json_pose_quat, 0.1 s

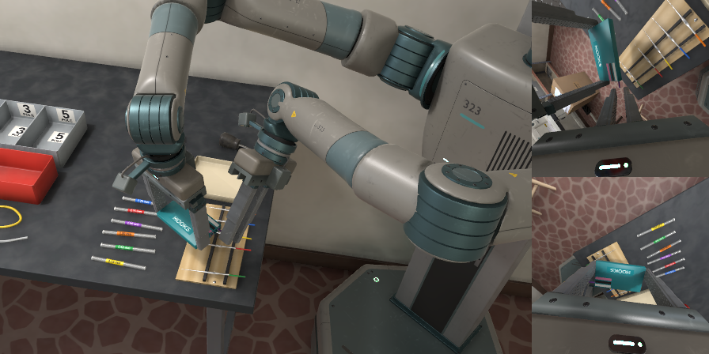R 587 -325 123, -14 -1 -99, 5 -100 0, 109. L 536 -243 125, 53 3 -85, -84 -4 -53, 16. Camera 949 204 844, -54 -49 -68, -72 69 7
{"right": {"position": [0.587, -0.325, 0.123], "rotation": [0.002, 0.997, 0.026, -0.069], "gripper": 0.109}, "left": {"position": [0.536, -0.243, 0.125], "rotation": [0.203, -0.696, 0.662, -0.189], "gripper": 0.016}}

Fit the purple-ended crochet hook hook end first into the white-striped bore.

{"right": {"position": [0.577, -0.331, 0.120], "rotation": [0.002, 0.997, 0.039, -0.069], "gripper": 0.099}, "left": {"position": [0.535, -0.194, 0.135], "rotation": [0.203, -0.696, 0.662, -0.188], "gripper": 0.035}}
